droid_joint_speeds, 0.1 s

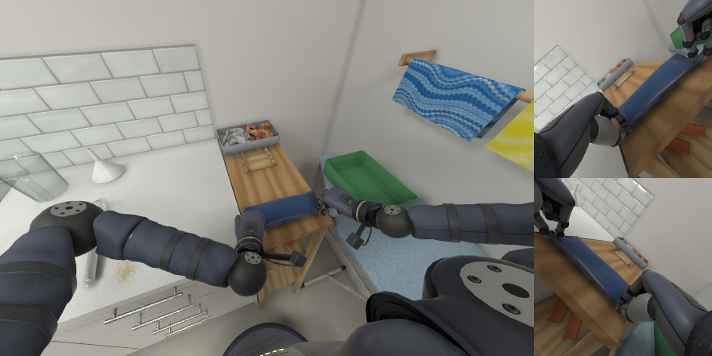R joints 61 98 -103 137 -22 -26 97, 397 -310 931, 36 11 -92, 88 27 38, 0, tips 15 41 125, 17 52 126, 6 45 63, -10 43 56, -22 42 51. L joints 78 4 -113 121 11 -96 109, 404 -99 931, 36 -11 -93, -89 27 -37, 0, tips 16 -40 124, 17 -53 126, 7 -45 63, -10 -43 56, -22 -42 51. Torso joints 728. Base. Head -20 46. Camera 126 -28 1441, 66 -24 -72, -34 -94 0

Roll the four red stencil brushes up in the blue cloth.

[0.00, 0.00, 0.00, 0.00, 0.00, 0.00, 0.00, 1.00, -0.004, -0.026, 0.022, -0.007, 0.027, 0.023, 0.000, 0.000, 0.000, 0.000, 0.000, 0.000, 0.000, 0.000, 0.000, 0.00, 0.00, 0.00, 0.00, 0.00, 0.00, 0.00, 1.00, -0.005, 0.026, 0.023, -0.004, -0.022, 0.024, 0.000, 0.000, 0.000, 0.000, 0.000, 0.000, 0.000, 0.000, 0.000, 0.000, 0.000, 0.000, 0.00, 0.00, 0.00]
